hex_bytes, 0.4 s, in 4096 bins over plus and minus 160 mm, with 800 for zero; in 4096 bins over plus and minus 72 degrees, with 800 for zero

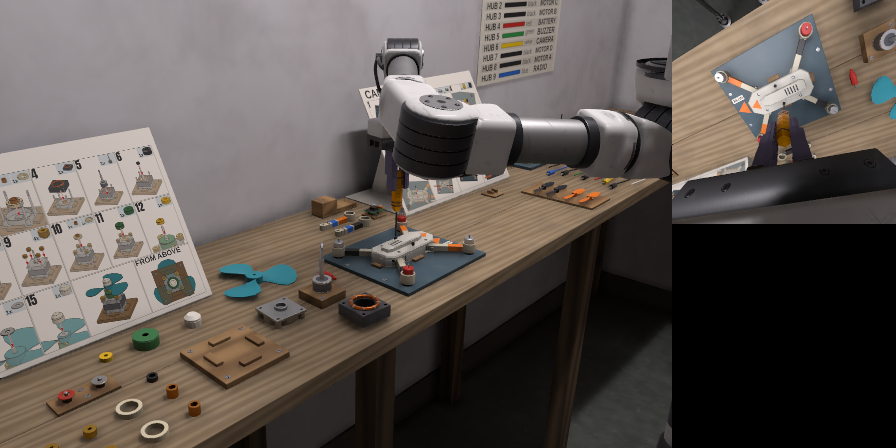R 112 357 1133, 0 100 0, -84 0 -54, 17. Base. Camera 504, 0 36 93, 100 0 0

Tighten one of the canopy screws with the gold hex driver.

7F87FB7F980180D280EE5800800800
